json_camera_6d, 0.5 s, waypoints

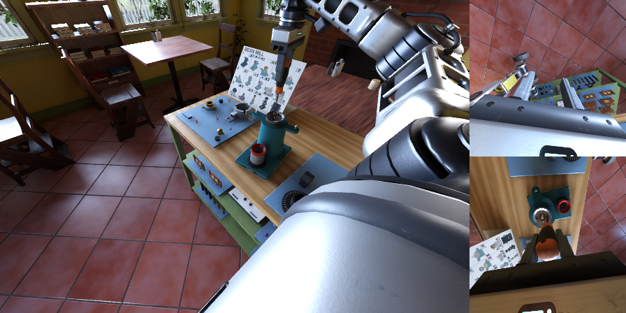R 144 -250 521, 0 69 73, -61 58 -55, 33. L -392 231 245, 0 69 73, -21 -71 67, 52. Base. Head -42 47. Camera 1341, 0 -68 -73
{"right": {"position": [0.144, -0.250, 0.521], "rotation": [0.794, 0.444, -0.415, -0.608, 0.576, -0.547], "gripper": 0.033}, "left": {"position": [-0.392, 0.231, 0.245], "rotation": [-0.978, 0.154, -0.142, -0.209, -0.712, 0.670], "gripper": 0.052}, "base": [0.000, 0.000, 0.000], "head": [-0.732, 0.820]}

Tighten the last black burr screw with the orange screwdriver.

{"right": {"position": [0.142, -0.249, 0.525], "rotation": [-0.260, 0.710, -0.654, -0.966, -0.191, 0.177], "gripper": 0.021}, "left": {"position": [-0.392, 0.231, 0.245], "rotation": [-0.978, 0.154, -0.142, -0.209, -0.711, 0.672], "gripper": 0.052}, "base": [0.000, 0.000, 0.000], "head": [-0.731, 0.820]}
